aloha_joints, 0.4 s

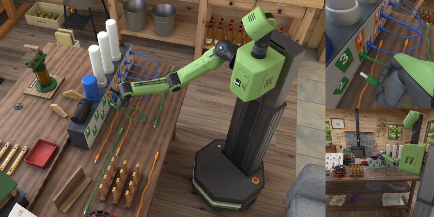R joints 40 26 66 -106 134, 581 -453 902, 47 0 -88, -73 -56 -39, 0, tips 16 37 107, 19 52 108, 7 45 63, -10 43 56. Torso joints 726. Base. Camera 1115 662 2345, -39 -51 -76, -80 61 0
[0.690, 0.457, 1.150, -1.856, 2.341, 0.00, 0.016, 0.037, 0.107, 0.019, 0.052, 0.108, 0.007, 0.045, 0.063, -0.010, 0.043, 0.056, 0.726, 0.000, 0.000, 0.000]

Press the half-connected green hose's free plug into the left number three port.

[0.703, 0.479, 1.040, -1.700, 2.384, 0.00, 0.020, 0.054, 0.097, 0.022, 0.037, 0.097, 0.007, 0.045, 0.063, -0.010, 0.043, 0.056, 0.726, 0.000, 0.000, 0.000]
